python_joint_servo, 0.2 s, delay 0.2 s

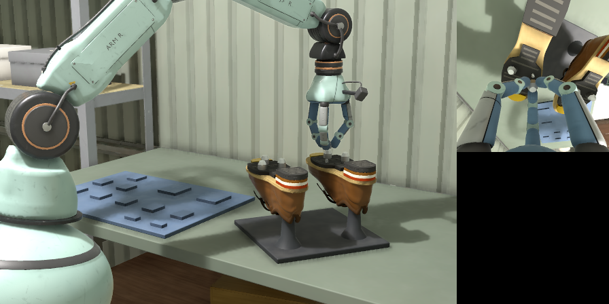R joints 30 32 74 5 66 -169, 493 -292 981, 0 -1 -100, -73 68 -1, 13, tips 0 -14 146, 11 7 146, -14 7 146. Torso joints 232. Base. Camera -780 -982 1295, 78 59 -23, 60 -80 -1
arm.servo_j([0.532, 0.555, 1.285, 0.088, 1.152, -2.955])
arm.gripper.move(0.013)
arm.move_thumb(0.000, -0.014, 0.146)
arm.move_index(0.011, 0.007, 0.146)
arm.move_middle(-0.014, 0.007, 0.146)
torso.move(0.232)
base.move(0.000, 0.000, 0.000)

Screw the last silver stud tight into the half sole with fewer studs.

arm.servo_j([0.533, 0.579, 1.300, 0.091, 1.125, -2.968])
arm.gripper.move(0.000)
arm.move_thumb(0.000, -0.007, 0.143)
arm.move_index(0.002, 0.004, 0.141)
arm.move_middle(-0.003, 0.002, 0.141)
